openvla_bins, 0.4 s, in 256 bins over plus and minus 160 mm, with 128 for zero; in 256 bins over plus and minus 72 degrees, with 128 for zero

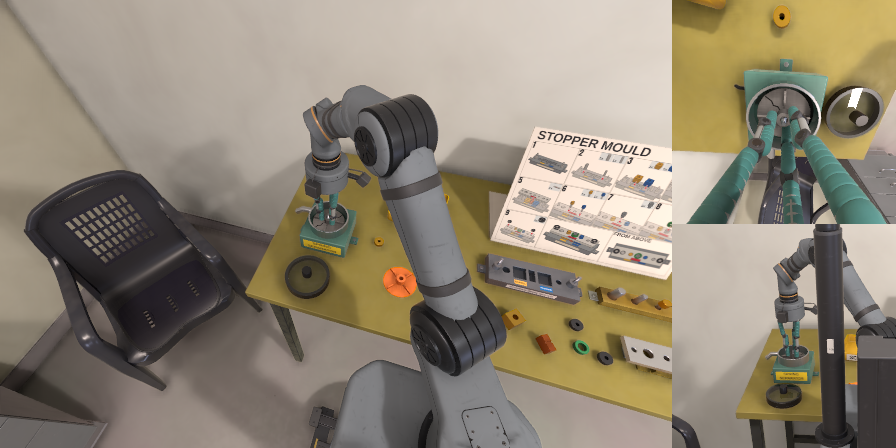R -20 -22 833, 0 60 80, 49 69 -52, 22. Base. Camera 1586, 0 -60 -80

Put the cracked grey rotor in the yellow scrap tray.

128 126 126 128 128 128 0 128 128 128
